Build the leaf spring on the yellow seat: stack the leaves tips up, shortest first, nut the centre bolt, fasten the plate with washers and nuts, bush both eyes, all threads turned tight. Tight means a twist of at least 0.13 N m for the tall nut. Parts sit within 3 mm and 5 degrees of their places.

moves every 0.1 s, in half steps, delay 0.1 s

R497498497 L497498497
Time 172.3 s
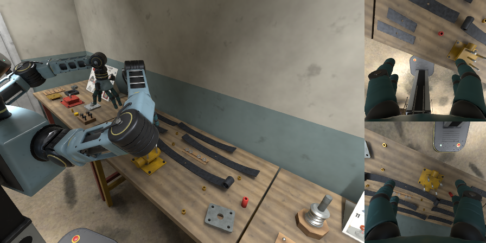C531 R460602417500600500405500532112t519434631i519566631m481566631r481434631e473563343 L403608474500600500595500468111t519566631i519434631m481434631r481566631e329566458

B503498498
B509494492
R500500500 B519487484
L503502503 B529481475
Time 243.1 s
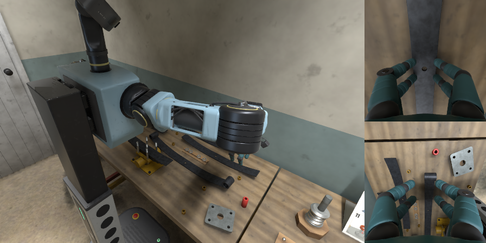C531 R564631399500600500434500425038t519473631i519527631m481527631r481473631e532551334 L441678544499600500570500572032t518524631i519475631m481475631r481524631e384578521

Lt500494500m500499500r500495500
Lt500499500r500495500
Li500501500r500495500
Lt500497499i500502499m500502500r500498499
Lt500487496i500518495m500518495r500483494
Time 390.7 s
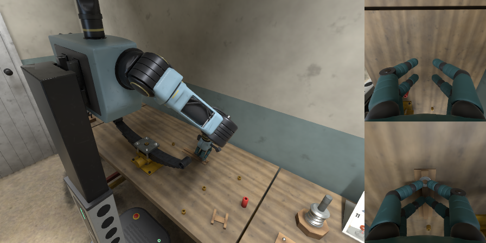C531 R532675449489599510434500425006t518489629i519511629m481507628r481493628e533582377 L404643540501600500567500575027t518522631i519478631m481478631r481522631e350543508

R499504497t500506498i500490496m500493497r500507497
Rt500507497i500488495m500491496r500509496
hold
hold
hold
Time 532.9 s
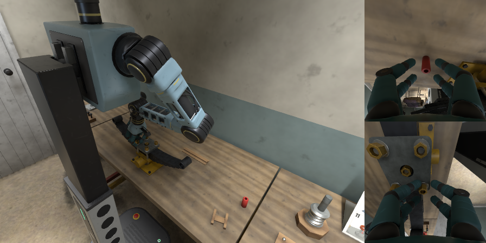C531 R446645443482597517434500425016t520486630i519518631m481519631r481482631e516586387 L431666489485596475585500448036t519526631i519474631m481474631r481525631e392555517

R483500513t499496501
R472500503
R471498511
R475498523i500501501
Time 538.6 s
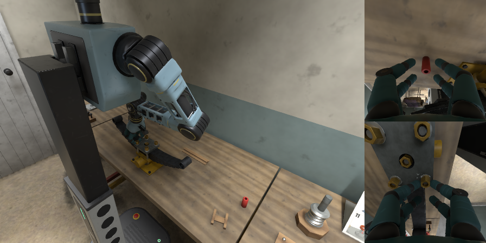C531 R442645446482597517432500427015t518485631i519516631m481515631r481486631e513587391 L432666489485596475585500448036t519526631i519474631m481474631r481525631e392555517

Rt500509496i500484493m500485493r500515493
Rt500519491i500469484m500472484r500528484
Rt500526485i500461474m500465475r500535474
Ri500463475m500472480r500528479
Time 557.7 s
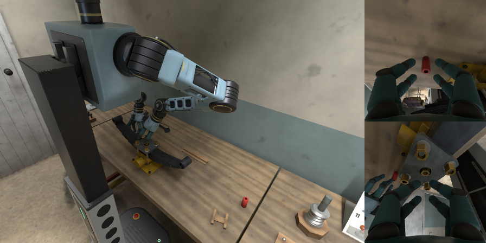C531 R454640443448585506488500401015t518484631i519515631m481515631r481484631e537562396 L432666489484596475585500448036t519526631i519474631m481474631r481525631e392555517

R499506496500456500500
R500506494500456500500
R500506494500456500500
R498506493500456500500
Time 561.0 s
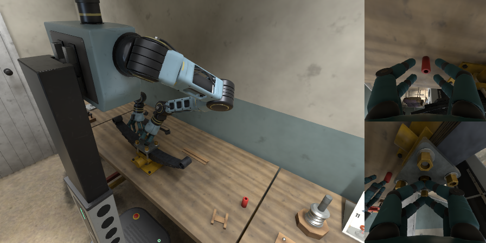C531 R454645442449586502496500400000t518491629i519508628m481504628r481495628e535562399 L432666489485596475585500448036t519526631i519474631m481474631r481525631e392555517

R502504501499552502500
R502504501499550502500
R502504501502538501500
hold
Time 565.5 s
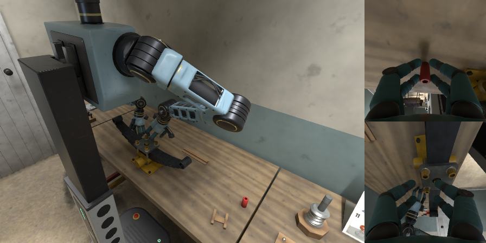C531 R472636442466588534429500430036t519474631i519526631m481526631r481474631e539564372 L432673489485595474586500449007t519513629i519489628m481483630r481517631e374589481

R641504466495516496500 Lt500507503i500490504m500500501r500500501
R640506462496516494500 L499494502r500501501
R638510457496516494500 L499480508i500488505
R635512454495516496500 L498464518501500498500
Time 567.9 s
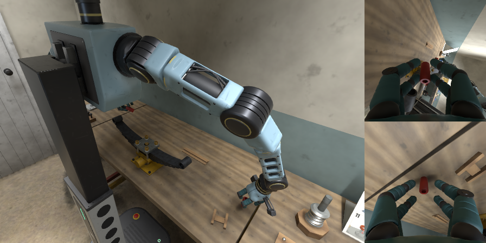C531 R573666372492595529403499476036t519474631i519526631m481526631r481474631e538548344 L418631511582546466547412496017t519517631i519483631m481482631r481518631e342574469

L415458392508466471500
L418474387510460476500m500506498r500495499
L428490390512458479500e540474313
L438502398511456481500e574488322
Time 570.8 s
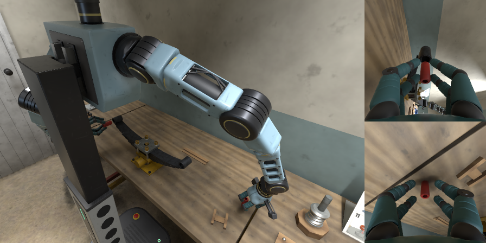C531 R574667371493595529403500476036t519474631i519526631m481526631r481474631e538550345 L391641473585500552500400500017t519517631i519483631m481483631r481518631e367576411

hold
hold
L497502503
R499498504 L496502505
Lm500509497
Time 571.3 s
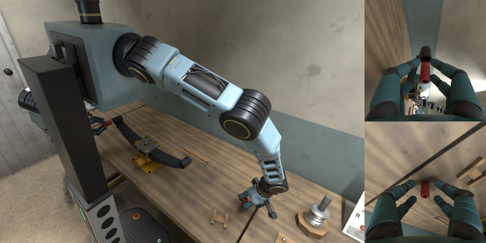C531 R574667371493595529403500476036t519474631i519526631m481526631r481474631e538550345 L391641473585500552500400500017t519517631i519483631m481482631r481517631e367576411

hold
hold
Lr500492498
hold
hold
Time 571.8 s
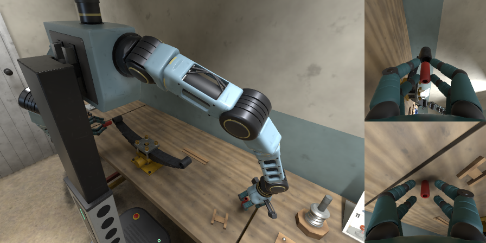C531 R574667371493596529403500476036t519474631i519526631m481526631r481474631e538550345 L391641474585500552500400500017t519517631i519483631m481483631r481517631e367576411

L502500507
L506498513
L509498516497500501500
L509498516
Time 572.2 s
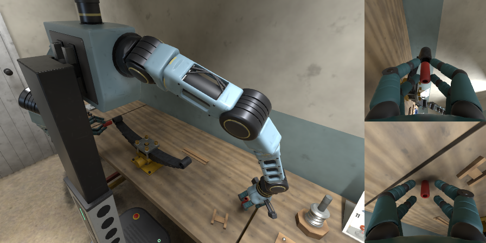C531 R574667371493595529403500476036t519474631i519526631m481526631r481474631e538550345 L391641474585500552500400500017t519517631i519483631m481483631r481517631e367577411

L508500513m500509496
L507500511
L507500511r500491497
L507500511
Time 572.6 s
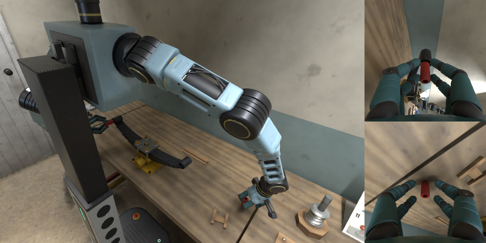C531 R574667371493595529403500476036t519474631i519526631m481526631r481474631e538550345 L393641476585502552501400501017t519517631i519483631m481483631r481518631e367577411

L509500511m500509497
L511500517
L516500520m500508498
R499500504 L519500526
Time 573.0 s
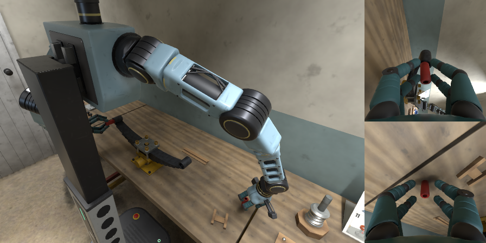C531 R574667371493595529403500476036t519474631i519526631m481526631r481474631e538550345 L394641477585502552501400501017t519517631i519483631m481484630r481518631e367577411

L519500526r500490496
L517500523m500508498
L513500517
Lm500508498
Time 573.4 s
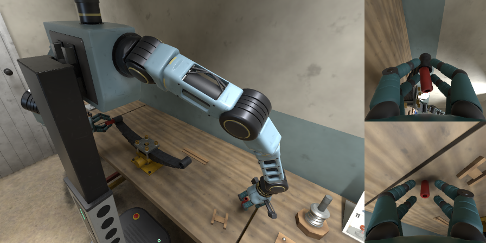C531 R574667371493595529403500476036t519474631i519526631m481526631r481474631e538550345 L397640481585501552501400501017t519517631i519483631m481483631r481518631e368578412

hold
hold
Lm500509498
hold
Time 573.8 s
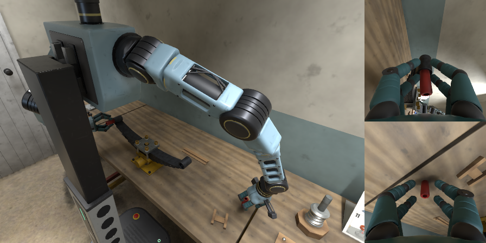C531 R574667371493595529403500476036t519474631i519526631m481526631r481474631e538550345 L398640482585502552501400501017t519517631i519483631m481482631r481517631e368578412

Lr500490497
hold
hold
hold
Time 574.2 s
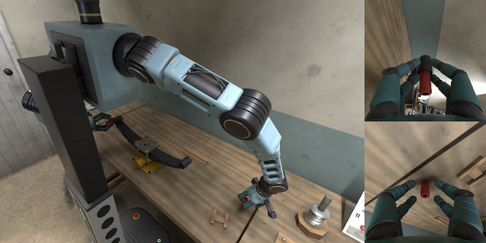C531 R574667371493595529403500476036t519474631i519526631m481526631r481474631e538550345 L398640482585501552501400501017t519517631i519483631m481482632r481517631e368578412

Lm500510497r500491498
hold
Lt500507500i500493500m500503497r500498498
Lm500502497r500499498
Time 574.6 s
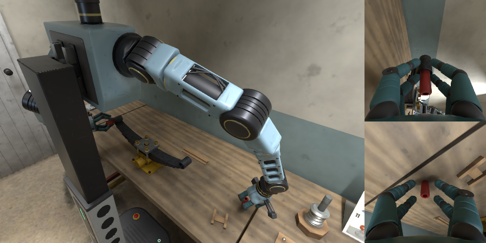C531 R574667371493595529403500476036t519474631i519526631m481526631r481474631e538550345 L398640482585501552501400501017t519517631i519483631m481482632r481517631e368578412

Li500494500m500500497r500500498
Lt500502500m500500498r500501499
Lm500499499r500501500
Lm500498500r500502500
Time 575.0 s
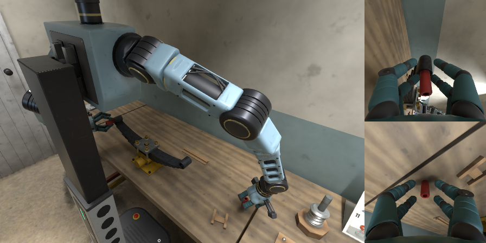C531 R574667371493595529403500476036t519474631i519526631m481526631r481474631e538550345 L398640483585502552501400501031t519524631i519477631m481481630r481519630e368578412

Lm500498500r500503501
Lm500497501r500504501
Lm500497501
hold
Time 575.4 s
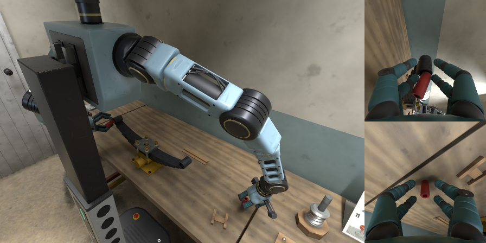C531 R574667371493595529403500476036t519474631i519526631m481526631r481474631e538550345 L398640482585502552501400501031t519524631i519476631m481479630r481521630e368578412

Lm500498501
Lm500499501
hold
hold
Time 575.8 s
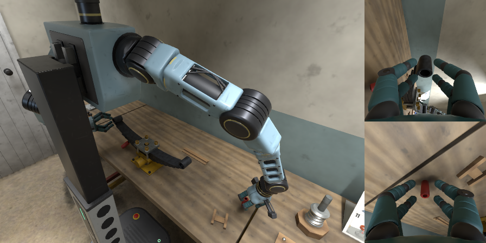C531 R574667371493595529403500476036t519474631i519526631m481526631r481474631e538550345 L398640482585502552501400501031t519524631i519476631m481477631r481523631e368578412

L496502499
L492502493
L487502487
L484502484
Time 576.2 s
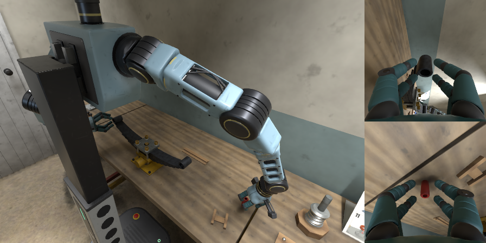C531 R574667371493595529403500476036t519474631i519526631m481526631r481474631e538550345 L398641482585502552501400501031t519524631i519476631m481476631r481523631e368578412

L486502487
hold
L494500498
Lt500497500i500504500m500504500r500497500
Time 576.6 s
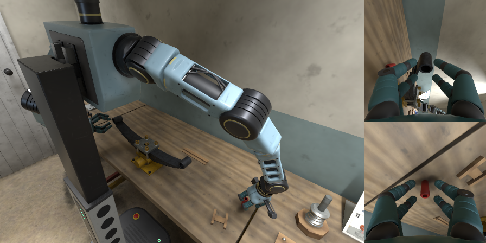C531 R574667371493595529403500476036t519474631i519526631m481526631r481474631e538550345 L396641480585502552501400501031t519524631i519476631m481476631r481523631e368578412

Lt500496500i500505500m500505500r500496500
Lt500496500i500505500m500505500
Lt500496500i500505500m500505500r500496500
Lt500496500i500505500m500505500r500496500
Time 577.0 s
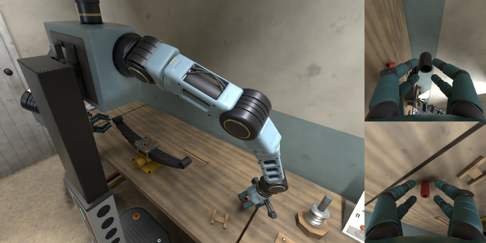C531 R574667371493595529403500476036t519474631i519526631m481526631r481474631e538550345 L396641480585502552501400501024t519520631i519480631m481480631r481520631e368578412

Lt500496500i500505500m500505500r500496500
Lt500496500i500505500m500505500r500496500
Lt500496500i500505500m500505500r500496500
Lt500496500i500505500m500505500r500496500
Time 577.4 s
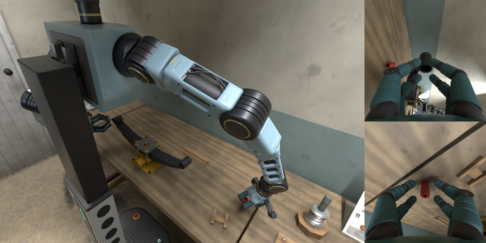C531 R574667371493595529403500476036t519474631i519526631m481526631r481474631e538550345 L396641480585502552501400501014t519516631i519485631m481486631r481516631e368578412

Lt500496500i500505500m500505500r500496500
Lt500496500i500505500m500505500r500496500
Lt500496500i500505500m500505500r500496500
Lt500496500i500505500m500505500r500496500
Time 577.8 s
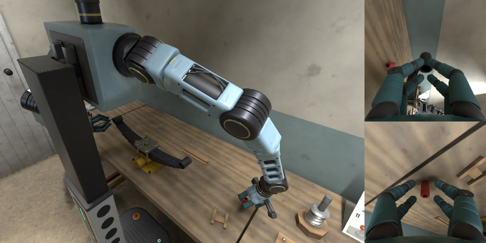C531 R574667371493595529403500476036t519474631i519526631m481526631r481474631e538550345 L396641480585502552501400501004t519511631i519491631m481491631r481511631e368578412

Lt500496500r500502500
Lt500495500
L501500504t500494498i500510496m500509496r500491497
L506500508t500497498i500507497m500506497r500492498
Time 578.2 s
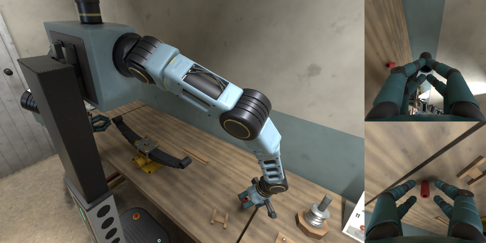C531 R574667371493595529403500476036t519474631i519526631m481526631r481474631e538550345 L396641480585502552501400501000t519507631i519494632m481495631r481511631e368578412

L510500514t500497498m500505498
L512502515i500507497
L510502514
L509500511t500497499i500506497
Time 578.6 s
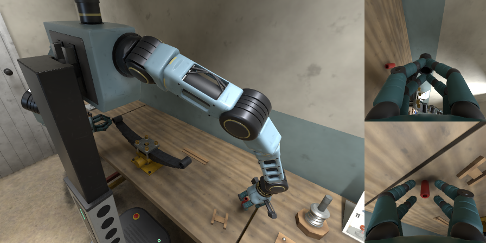C531 R574667371493595529403500476036t519474631i519526631m481526631r481474631e538550345 L397641481585501552501400501000t519507631i519495632m481496631r481508631e368578412

L505500510r500495498
hold
L501500504i500505497m500505497
Lt500498498
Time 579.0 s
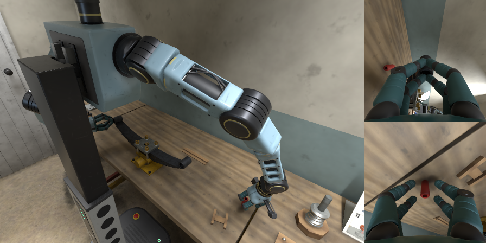C531 R574667371493595529403500476036t519474631i519526631m481526631r481474631e538550345 L398641483585502552501400501000t519507631i519495631m481496631r481508631e368578413

L498500499t500502499i500500499m500499499r500500499
L495500496t500512500i500488500m500487500r500510500
L486500487t500520501i500478501m500477501r500519501
L476500477t500519500i500478500m500478500r500519500
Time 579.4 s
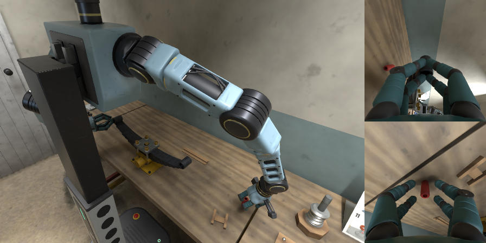C531 R574667371493595529403500476036t519474631i519526631m481526631r481474631e538550345 L398641483585502552501400501001t519510630i519493631m481493631r481510631e368578413

L464502462t500512500r500514500
L455502453
L455502453t500501500i500497500m500497500
L461500461i500499500m500499500r500501500
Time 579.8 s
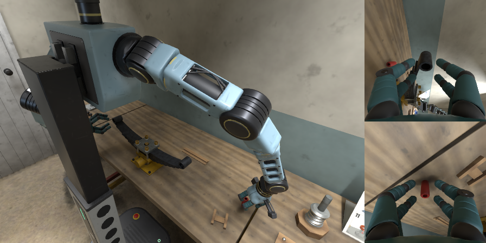C531 R574667371493595529403500476036t519474631i519526631m481526631r481474631e538550345 L394641478585502552501400501040t519529631i519473631m481473631r481528631e367577411

L473500474t500499500r500499500
Lr500499500
hold
hold
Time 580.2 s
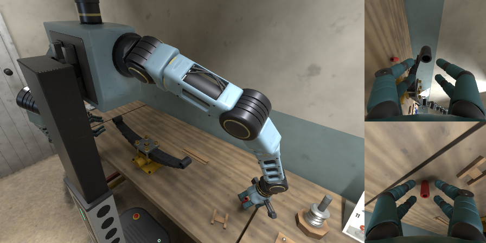C531 R574667371493595529403500476036t519474631i519526631m481526631r481474631e538550345 L389641472585502552501400501040t519528631i519472631m481472631r481529631e366575411

hold
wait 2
L502488507497504503500t500498500i500503500m500503500r500497500
L503474516491508507500t500490498i500515497m500515497r500485497
L507454528481514512500t500496499i500507499m500507499r500493499
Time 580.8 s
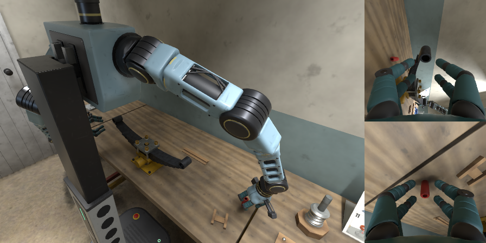C531 R574667371493595529403500476036t519474631i519526631m481526631r481474631e538550345 L389640473586503551502400502038t519527631i519473631m481473631r481527631e366575410

L514440539473518518500t500487496i500519494m500519494r500481494
L522430546466520520500t500503501i500495501m500495501r500505501
L531430551461520520500r500507502
L541436552457518519500e456458498
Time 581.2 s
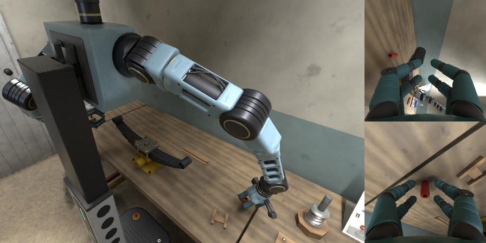C531 R574667371493595529403500476036t519474631i519526631m481526631r481474631e538550345 L391632477589516543511402514015t519518629i519486628m481486628r481514628e361568406

L546444552456514518500
L550454551456510518500e457480519
L551462547456506518500e457488527
L555470544456500518500e458496536
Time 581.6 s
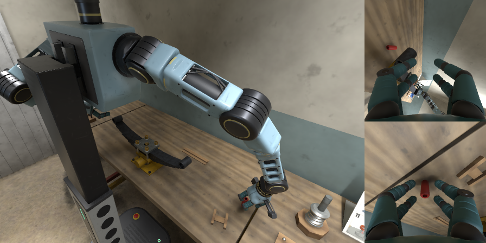C531 R574667371493595529403500476036t519474631i519526631m481526631r481474631e538550345 L399623486589536527525411538032t519524631i519476631m481476631r481524631e353561407

L554478540455496520500e455498544
L556486534455492520500
L555492530456488523500
L552498527458486524500
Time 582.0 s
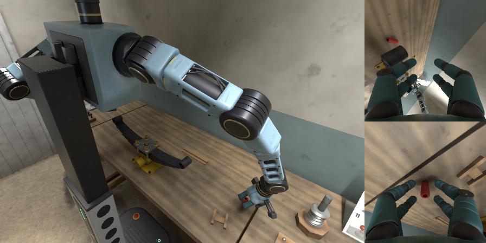C531 R574667371492595529403499476036t519474631i519526631m481526631r481474631e538550345 L408620492584551516533427559033t519524631i519475631m481475631r481525631e346561414

L549504523459484526500
L548508519461482527500
L548512514462478529500
L545516511464476530500
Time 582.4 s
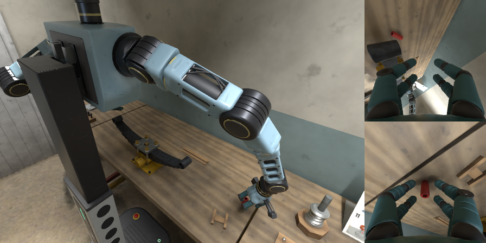C531 R574667371492596529403499476036t519474631i519526631m481526631r481474631e538550345 L416621495576564511537444575033t519524631i519475631m481475631r481525631e339563425

L541518510468474531500e518554553
L538522507469474534500
L537524504471474534500
L535526504473472535500
